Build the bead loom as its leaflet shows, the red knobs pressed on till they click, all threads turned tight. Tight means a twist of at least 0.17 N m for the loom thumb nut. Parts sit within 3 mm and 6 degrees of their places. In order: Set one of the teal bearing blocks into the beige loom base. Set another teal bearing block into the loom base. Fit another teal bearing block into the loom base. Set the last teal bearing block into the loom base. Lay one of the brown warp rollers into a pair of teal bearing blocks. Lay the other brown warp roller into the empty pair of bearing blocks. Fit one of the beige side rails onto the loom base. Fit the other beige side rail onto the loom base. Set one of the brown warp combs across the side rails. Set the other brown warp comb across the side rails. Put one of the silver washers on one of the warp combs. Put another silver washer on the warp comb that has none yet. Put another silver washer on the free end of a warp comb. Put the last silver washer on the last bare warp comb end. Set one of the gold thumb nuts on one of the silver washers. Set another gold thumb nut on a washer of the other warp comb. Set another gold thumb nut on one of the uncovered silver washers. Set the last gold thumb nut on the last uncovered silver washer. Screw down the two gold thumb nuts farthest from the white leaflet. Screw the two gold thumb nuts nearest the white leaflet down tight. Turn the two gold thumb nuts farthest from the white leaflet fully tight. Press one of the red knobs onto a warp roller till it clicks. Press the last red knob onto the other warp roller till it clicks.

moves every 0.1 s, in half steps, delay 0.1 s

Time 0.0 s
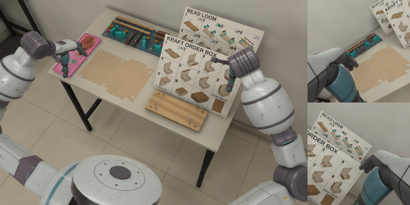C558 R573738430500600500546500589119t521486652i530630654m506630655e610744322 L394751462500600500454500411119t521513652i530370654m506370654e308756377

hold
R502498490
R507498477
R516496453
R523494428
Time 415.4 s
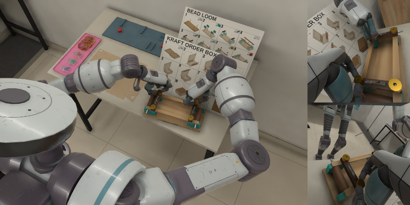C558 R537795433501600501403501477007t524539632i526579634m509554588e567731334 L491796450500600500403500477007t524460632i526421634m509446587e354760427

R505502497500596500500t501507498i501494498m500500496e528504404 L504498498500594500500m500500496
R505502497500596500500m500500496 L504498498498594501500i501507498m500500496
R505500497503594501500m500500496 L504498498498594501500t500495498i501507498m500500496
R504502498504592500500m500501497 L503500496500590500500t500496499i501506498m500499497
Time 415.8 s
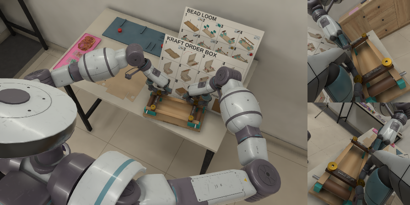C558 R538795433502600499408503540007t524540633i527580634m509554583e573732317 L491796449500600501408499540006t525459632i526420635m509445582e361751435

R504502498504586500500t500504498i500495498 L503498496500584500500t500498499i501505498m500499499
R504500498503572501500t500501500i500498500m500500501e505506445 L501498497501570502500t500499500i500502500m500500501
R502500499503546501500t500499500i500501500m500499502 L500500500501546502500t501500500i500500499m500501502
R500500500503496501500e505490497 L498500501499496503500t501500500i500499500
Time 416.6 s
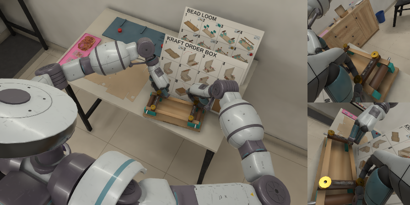C558 R538795432502600500434501575009t524539633i526583635m509554582e575732307 L492796449499600501434499575009t524461632i526418636m509446581e370748438

R498500501498406501500 L498500501501406497500e433540463
R497500504497406499500t500499500i499500500m500500507 L498500501501404497500t500502502m500500507e450558448
R496500502497406499500t500501500i500499500m500500511 L497500499501402497500t500501501i500501500m500500512
R496498502497406499500t500503499i500496499m500501506e469482600 L497498499501404497500t500497499i501504499m500500507e484560445
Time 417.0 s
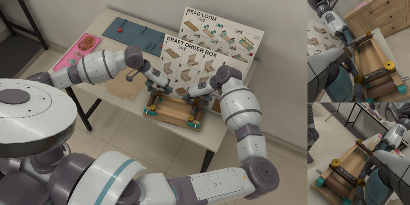C558 R538795432501600502402501520009t524539633i526582634m509554582e571732323 L491797449498600500402498521010t524462632i526417635m509446581e358756431

R496498500497434499500t501507498i501493498m500501498 L500498500503434496500t500493497i501507498m500499498
R499498503497496499500i501494498m500500496 L502498499504496498500t501492497i501506498m500500496
R503500501496554497500t500508497i501495498m500500496 L504496500504552498500m500500496
R504500500499584498500m500500496 L504496500502582499500i501505499m500500496
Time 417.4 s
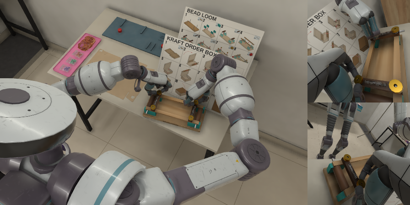C558 R537795433500600502404501472007t525539633i526579634m509554587e567731335 L491797449499600500404499473007t524461632i526421634m509445587e356763424

R504500498500592500500i501495498m500500496e530506407 L504496500500590500500t501493497i501505498m500500496
R504498498500596500500m500500496 L504496498500594500500t501493498i501507498m500500496
R504500498502598499500m500500496 L504498498500598500500t501494498i501506498m500500496
R504500498503594501500 L504498498498594501500t501496498i501505498
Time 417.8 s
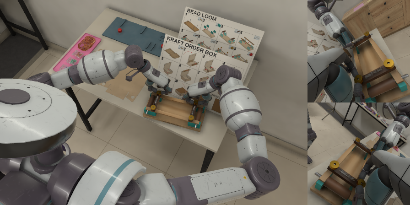C558 R537795433502600500403502524006t524541632i527580634m509554583e572732318 L491797449499600501403499525006t524459632i526421635m509445583e360754433

R505498497503586501500m500501498 L504498498498586501500t500497499i501504498m500499498
R504500498503574501500t500502499i500497499m500501500e515490442 L502498499498574501500t500499499i500502499m500499500
R504500500504562500500t500499500i500499500m500500501 L500498500500562500500t500499500i500501500m500500501
R504500500504542500500t500499500i500500499 L499498498501540502500t500501500i500501500
